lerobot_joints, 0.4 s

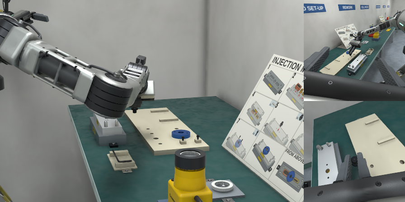R joints 54 57 -68 115 -98 36 -17, 452 -85 101, 35 74 -58, 90 -43 1, 15. L joints -13 38 60 128 -41 90 -58, 253 288 318, 34 -94 -7, -89 -29 -35, 110. Torso joints 377. Base. Camera -229 -1406 471, 48 85 -24, 87 -49 0
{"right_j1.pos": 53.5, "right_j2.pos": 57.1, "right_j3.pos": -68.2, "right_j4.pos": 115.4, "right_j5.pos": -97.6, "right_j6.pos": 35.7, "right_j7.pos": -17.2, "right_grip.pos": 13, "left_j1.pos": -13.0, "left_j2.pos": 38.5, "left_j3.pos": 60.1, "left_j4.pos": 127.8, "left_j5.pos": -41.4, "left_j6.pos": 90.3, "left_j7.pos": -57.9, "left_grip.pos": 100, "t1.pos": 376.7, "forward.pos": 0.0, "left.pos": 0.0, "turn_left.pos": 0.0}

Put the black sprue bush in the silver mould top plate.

{"right_j1.pos": 51.6, "right_j2.pos": 57.8, "right_j3.pos": -71.0, "right_j4.pos": 125.0, "right_j5.pos": -100.4, "right_j6.pos": 35.8, "right_j7.pos": -16.8, "right_grip.pos": 0, "left_j1.pos": -12.9, "left_j2.pos": 38.6, "left_j3.pos": 60.1, "left_j4.pos": 127.8, "left_j5.pos": -41.3, "left_j6.pos": 90.2, "left_j7.pos": -57.7, "left_grip.pos": 100, "t1.pos": 376.0, "forward.pos": 0.0, "left.pos": 0.0, "turn_left.pos": 0.0}
